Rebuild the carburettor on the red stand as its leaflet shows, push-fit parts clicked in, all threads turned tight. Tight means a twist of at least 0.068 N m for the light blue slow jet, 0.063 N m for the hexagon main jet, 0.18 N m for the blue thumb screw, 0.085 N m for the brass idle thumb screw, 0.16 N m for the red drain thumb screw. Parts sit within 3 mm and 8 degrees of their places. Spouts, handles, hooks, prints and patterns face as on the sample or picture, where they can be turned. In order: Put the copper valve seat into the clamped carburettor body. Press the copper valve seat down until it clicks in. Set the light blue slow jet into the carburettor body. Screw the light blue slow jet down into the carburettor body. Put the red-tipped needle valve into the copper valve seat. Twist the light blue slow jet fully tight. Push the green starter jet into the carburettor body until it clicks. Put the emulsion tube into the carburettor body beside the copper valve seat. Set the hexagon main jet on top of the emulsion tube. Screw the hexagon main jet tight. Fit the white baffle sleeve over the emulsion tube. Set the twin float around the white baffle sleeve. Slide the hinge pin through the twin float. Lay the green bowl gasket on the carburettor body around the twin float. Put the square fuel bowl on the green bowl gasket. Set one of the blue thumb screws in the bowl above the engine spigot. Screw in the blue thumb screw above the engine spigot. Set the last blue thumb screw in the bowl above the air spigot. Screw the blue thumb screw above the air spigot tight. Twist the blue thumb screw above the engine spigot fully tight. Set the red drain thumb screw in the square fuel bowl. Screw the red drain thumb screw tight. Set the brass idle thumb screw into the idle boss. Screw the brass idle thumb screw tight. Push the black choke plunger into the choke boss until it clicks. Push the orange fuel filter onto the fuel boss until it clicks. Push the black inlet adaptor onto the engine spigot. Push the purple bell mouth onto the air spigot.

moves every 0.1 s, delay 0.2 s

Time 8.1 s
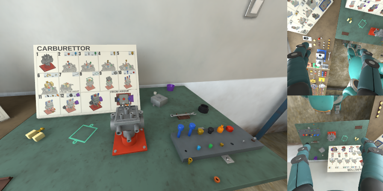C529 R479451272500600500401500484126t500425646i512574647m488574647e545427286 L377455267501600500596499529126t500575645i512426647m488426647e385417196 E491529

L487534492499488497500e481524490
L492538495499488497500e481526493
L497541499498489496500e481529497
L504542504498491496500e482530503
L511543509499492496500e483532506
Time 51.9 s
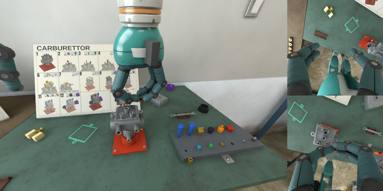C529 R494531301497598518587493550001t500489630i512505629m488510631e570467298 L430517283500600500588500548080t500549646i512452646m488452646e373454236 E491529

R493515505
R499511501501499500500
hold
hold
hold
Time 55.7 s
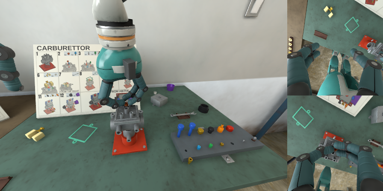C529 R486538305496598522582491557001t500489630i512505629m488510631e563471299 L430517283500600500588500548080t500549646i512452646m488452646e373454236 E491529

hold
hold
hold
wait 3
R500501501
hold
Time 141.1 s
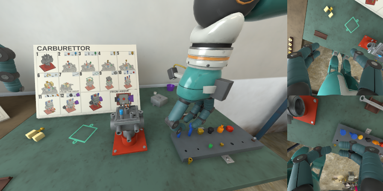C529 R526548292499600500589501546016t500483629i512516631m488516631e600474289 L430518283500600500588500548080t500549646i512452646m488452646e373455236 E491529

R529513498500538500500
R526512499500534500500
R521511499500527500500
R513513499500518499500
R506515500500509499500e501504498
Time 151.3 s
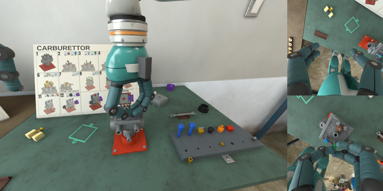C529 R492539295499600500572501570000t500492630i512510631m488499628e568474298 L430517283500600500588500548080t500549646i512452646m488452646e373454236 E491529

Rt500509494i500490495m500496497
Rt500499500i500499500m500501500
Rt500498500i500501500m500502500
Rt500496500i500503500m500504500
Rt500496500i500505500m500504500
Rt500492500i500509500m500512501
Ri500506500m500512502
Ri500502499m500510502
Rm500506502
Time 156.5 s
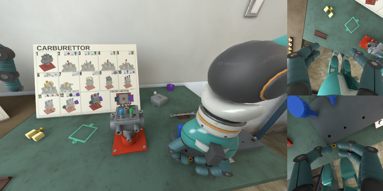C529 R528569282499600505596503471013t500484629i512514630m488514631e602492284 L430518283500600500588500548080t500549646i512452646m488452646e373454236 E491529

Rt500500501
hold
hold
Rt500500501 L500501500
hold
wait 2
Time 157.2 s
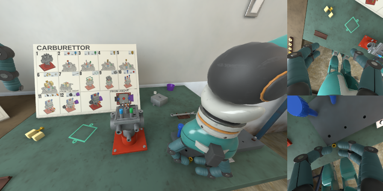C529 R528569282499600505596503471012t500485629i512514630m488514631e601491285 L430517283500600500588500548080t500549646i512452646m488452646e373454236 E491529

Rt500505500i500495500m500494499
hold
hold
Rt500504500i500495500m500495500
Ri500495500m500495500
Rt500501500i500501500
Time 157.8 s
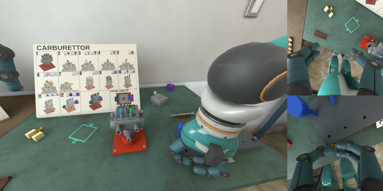C529 R528569282499600505596503471003t500489629i512510630m488509630e601491285 L430517283500600500588500548080t500549646i512452646m488452646e373454236 E491529

Rt500500499i500499499m500500499
Ri500499498
Rt500502498i500496498m500500499
Rt500502499i500496499
Ri500497499m500499500
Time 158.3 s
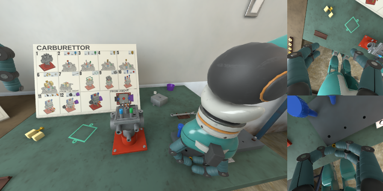C529 R528569282499600505596503471000t500490629i512509630m488506630e601491285 L430517283500600500588500548080t500549646i512452646m488452646e373454236 E491529

Rt500501500
hold
hold
hold
R500499499
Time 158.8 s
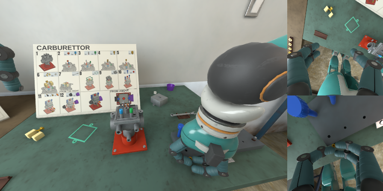C529 R528569282499600505596503471000t500491629i512508630m488505629e601491285 L430517283500600500588500548080t500549646i512452646m488452646e373454236 E491529

hold
R500499499
R500500498
R500500497
hold
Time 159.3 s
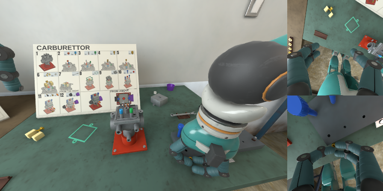C529 R528568282499600505596503471000t500491629i512508630m488505629e601491285 L430517283500600500588500548080t500549646i512452646m488452646e373454236 E491529

R500500498
hold
hold
hold
hold
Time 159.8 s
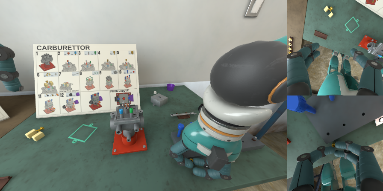C529 R528569281499600505596503471000t500491629i512508630m488505629e602491285 L430517283500600500588500548080t500549646i512452646m488452646e373454236 E491529

hold
R500496500
R500492500
R500490500
R500489500
R499484501500499499500
R496479503500495500500
R487476507500484500500
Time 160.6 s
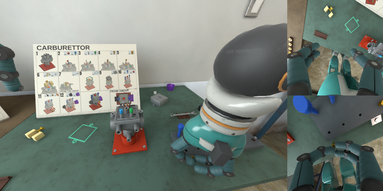C529 R528565280499600505596503471000t500491629i512508630m488505629e602489285 L430517283500600500588500548080t500549646i512452646m488452646e373454236 E491529

R479475511499473500500
R474475514499468500500
R473475515500467501500
R474475514501467501500
R474475514501467501500
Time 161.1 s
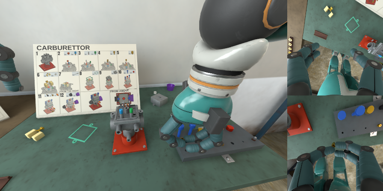C529 R520552285497600504600503506000t500491629i512508630m488505629e595481290 L430517283500600500588500548080t500549646i512452646m488452646e373454236 E491529

R474476514501468501500
R474475515501467501500e479482508
R473474515501466501500
R474475514502467501500
R474476514502467502500
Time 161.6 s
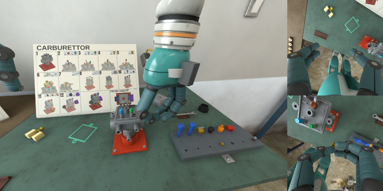C529 R506538292494600502578504563000t500491629i512508630m488505629e584472296 L430517283500600500588500548080t500549646i512452646m488452646e373454236 E491529

R475479514502469502500
R479493512502474501500
R485509509502481501500
R491515505501489501500
R496514502
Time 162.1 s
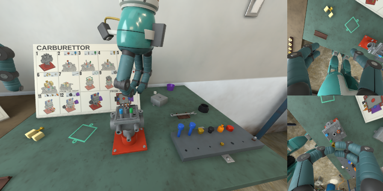C529 R492528300491600501531502595000t500491629i512508630m488505629e573467298 L430517283500600500588500548080t500549646i512452646m488452646e373454236 E491529

R500509500500499500500
hold
R500500500
hold
hold
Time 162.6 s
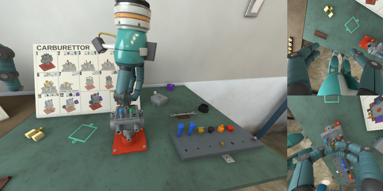C529 R490533301490599500521502598000t500491629i512508630m488505629e571470298 L430517283500600500588500548080t500549646i512452646m488452646e373454236 E491529

R500501500
R499503501
R499504501
R499504500
R499504500
R500503500
R500502500
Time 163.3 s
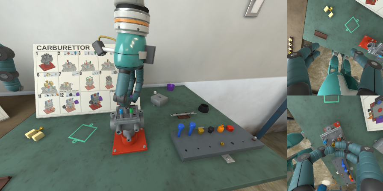C529 R489535301490599500521502598000t500491629i512508630m488505629e570471298 L430517283500600500588500548080t500549646i512452646m488452646e373454236 E491529

R500502500
R500502500
R500502500
R500502500
R500503500
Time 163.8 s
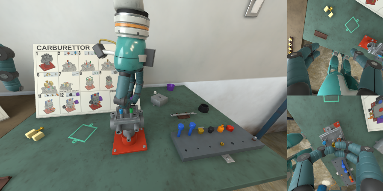C529 R489536301490599500521502598000t500491629i512508630m488505629e570472298 L430517283500600500588500548080t500549646i512452646m488452646e373454236 E491529

R500503500
R500503500
R500503500
hold
hold
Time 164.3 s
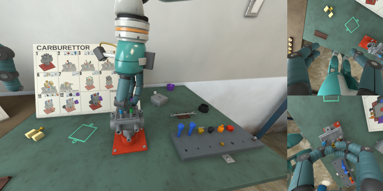C529 R489538301490599500521502598000t500491629i512508630m488505629e570473298 L430517283500600500588500548080t500549646i512452646m488452646e373454236 E491529

hold
Rt500501500i500499499
Rt500500501i500499500
Rt500498500i500502500m500502500
Rt500497500i500503500m500503500
Rt500495500i500504500m500505500
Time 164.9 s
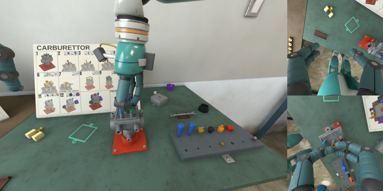C529 R489538301490599500521502598000t500491629i512508631m488505629e570473298 L430517283500600500588500548080t500549646i512452646m488452646e373454236 E491529

Rt500494501i500505500m500507501
Rt500493501m500506501
Rt500494501
Rt500495501
Rt500496501m500501500
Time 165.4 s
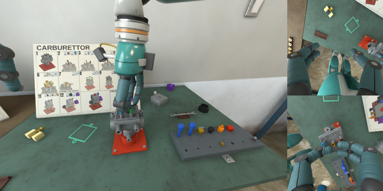C529 R489538301490599500521502598011t500485629i512514631m488513630e570473298 L430517283500600500588500548080t500549646i512452646m488452646e373454236 E491529

R501499499m500501500
R501497499t500497502
R501493499
R500490500
R499491500t500502500
Rt500504499
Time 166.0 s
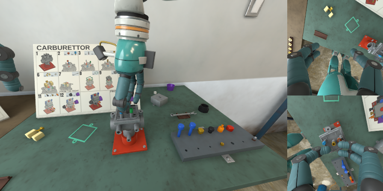C529 R489536301490599500521502598017t500481630i512515631m488514631e570471298 L430517283500600500588500548080t500549646i512452646m488452646e373454236 E491529

hold
hold
R517494498499510499500t500499500i500501500m500502500
R535490496498520498500
R545500495498523498500
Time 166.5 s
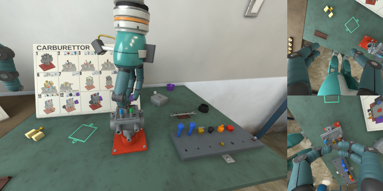C529 R489534301490599500521502598013t500484629i512515631m488514631e570471298 L430517283500600500588500548080t500549646i512452646m488452646e373454236 E491529

R546514494498521498500i500501500
R546520494498521498500
R545519494499521498500e538502485
R545519494499520498500e537501482
R546520494499520498500e537502480
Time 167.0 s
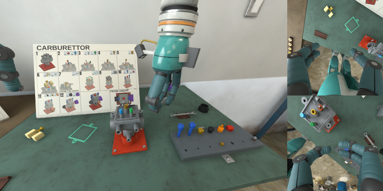C529 R514538298494600500560503580016t500483630i512516631m488516631e594471292 L430517283500600500588500548080t500549646i512452646m488452646e373454236 E491529

R546519494499520498500
R546520494498521498500
R546519495499520498500
R545519494499519498500
R540517495500518498500
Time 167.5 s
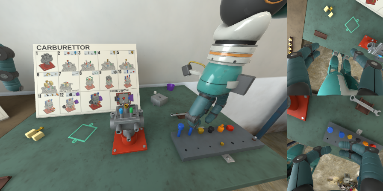C529 R536547296497600500584502555016t500483630i512516631m488516631e610471282 L430517283500600500588500548080t500549646i512452646m488452646e373454236 E491529

R532516496500515498500
R519516498500508499500
R508515499500503499500
R502510500
hold
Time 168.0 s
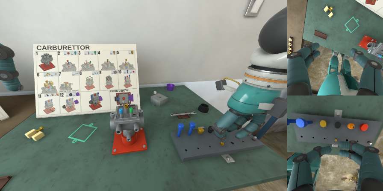C529 R555557293500600500596500529016t500483630i512516631m488516631e622472271 L430517283500600500588500548080t500549646i512452646m488452646e373454236 E491529

R500500500500500500500
hold
hold
R499507499500500499500t500501500i500499500
R499514498501500498500t500503499i500498499m500498499
R499515498501500498500t500502500i500498500m500498500
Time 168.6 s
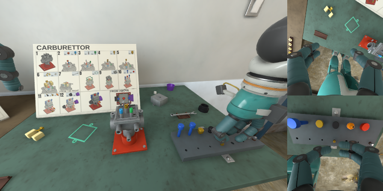C529 R556559293500600500596500528016t500483630i512516631m488516631e622473271 L430517283500600500588500548080t500549646i512452646m488452646e373454236 E491529

R499511500t500502499i500498499m500498499
R500509500500500499500t500502499i500498499
R500507500t500500499i500499500
R500504500t500500501m500500501
Rt500499501i500501501e499497501
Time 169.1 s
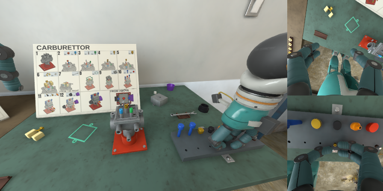C529 R555566293503600501596497528011t500486629i512514630m488514630e620477273 L430517283500600500588500548080t500549646i512452646m488452646e373454236 E491529

hold
hold
hold
hold
R500500500
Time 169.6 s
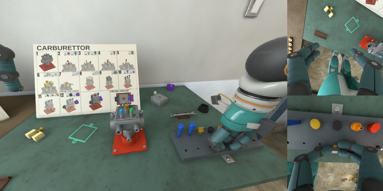C529 R555567293503600501596497528012t500485629i512514631m488514631e620478273 L430518283500600500588500548080t500549646i512452646m488452646e373454236 E491529

R500501500
R500502500
R500503500
hold
R500500500
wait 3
Rt500499501
hold
Rt500504501i500496500m500496500
R500500500i500495500m500495500
Rt500505500i500495500m500495500
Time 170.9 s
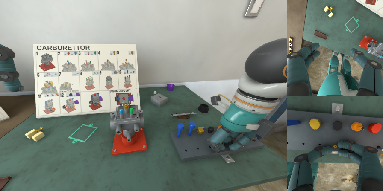C529 R555567293503600501596497528012t500485629i512514631m488514631e620478273 L430517283500600500588500548080t500549646i512452646m488452646e373454236 E491529

Rt500504500i500495500m500495500
Rt500504500i500495500m500495500
Rt500499500i500499500m500495500
Rt500500499i500498498m500499499
Rt500501498i500497498
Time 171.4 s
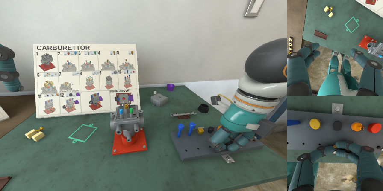C529 R555567293503600501596497528001t500490630i512509632m488508631e620478273 L430517283500600500588500548080t500549646i512452646m488452646e373454236 E491529

Rt500503498i500496498m500499499
hold
hold
hold
R500496500
